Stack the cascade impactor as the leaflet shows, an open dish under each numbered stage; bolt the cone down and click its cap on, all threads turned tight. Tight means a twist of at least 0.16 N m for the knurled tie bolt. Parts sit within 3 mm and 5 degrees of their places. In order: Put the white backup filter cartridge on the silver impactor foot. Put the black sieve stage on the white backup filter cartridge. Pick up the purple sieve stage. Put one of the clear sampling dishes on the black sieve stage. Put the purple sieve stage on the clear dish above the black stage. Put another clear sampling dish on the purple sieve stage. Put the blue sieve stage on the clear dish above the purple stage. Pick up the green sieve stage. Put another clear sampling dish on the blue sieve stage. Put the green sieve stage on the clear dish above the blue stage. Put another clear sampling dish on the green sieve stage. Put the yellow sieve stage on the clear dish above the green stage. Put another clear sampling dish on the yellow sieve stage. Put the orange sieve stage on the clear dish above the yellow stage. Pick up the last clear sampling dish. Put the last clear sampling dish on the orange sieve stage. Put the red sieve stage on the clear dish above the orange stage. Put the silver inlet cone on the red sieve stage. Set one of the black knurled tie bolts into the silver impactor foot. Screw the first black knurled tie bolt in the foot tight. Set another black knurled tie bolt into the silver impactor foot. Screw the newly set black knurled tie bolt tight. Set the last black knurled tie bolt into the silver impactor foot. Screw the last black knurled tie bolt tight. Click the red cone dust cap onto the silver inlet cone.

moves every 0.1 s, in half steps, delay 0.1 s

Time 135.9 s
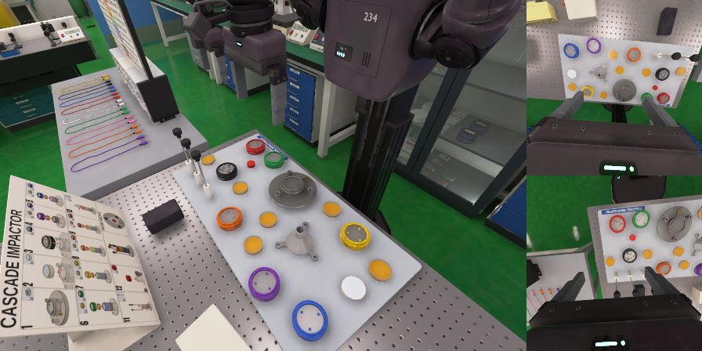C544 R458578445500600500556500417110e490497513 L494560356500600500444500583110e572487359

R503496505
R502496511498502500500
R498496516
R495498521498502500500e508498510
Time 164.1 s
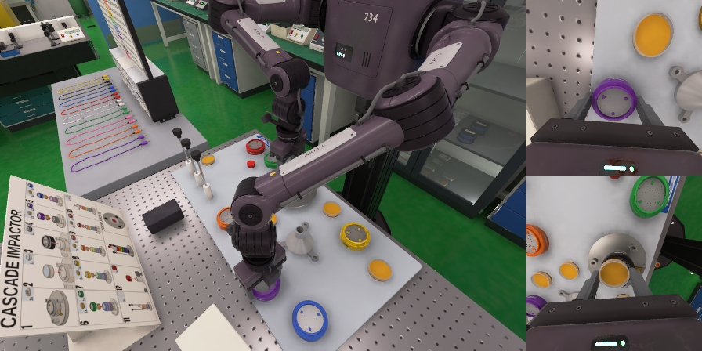C544 R512636394500600500566500575054e475537450 L489658317500600500578500563077e554553337

R503514503
R501506504
hold
R501500502
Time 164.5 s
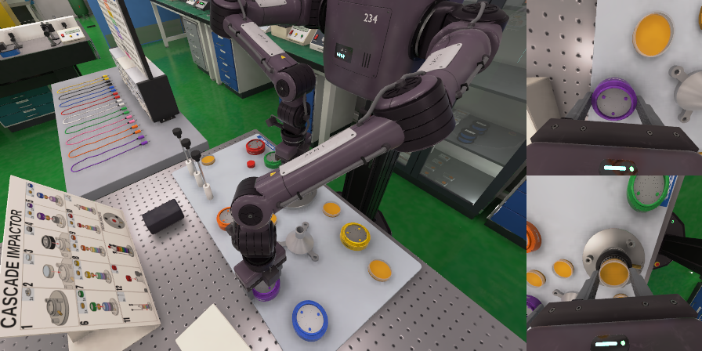C544 R514639394500600500566500575054e475539448 L490658317500600500578500563077e554554336

hold
hold
R500508502
R500516502
R501518502
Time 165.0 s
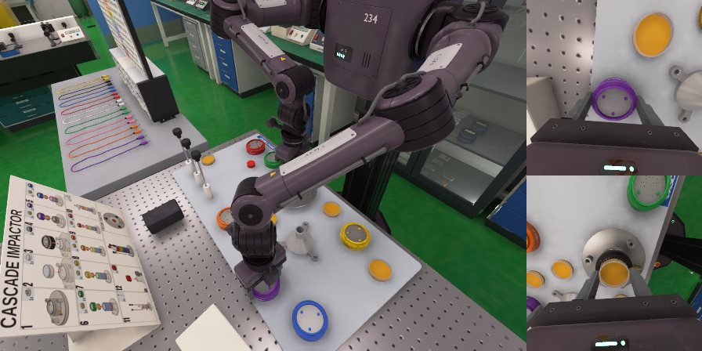C544 R514641394500600500566500575054e475539448 L490658317500600500578500563077e554554336

R501514502500500500512
R500508502
hold
R501500502
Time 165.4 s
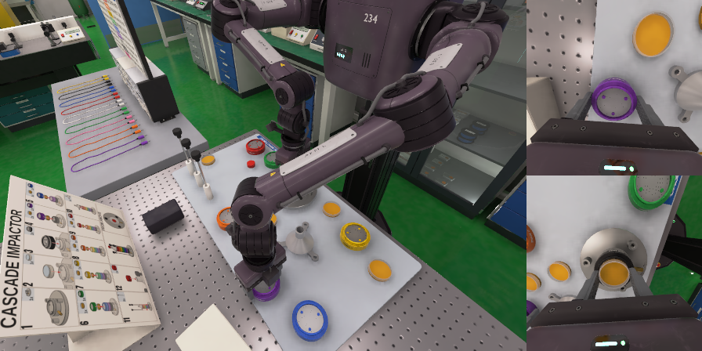C544 R514643394500600500566500575054e476542447 L490658317500600500578500563077e554554336

hold
hold
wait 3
R499474504500496500503 L502472507
R492450508500492500500 L505448514e506462491
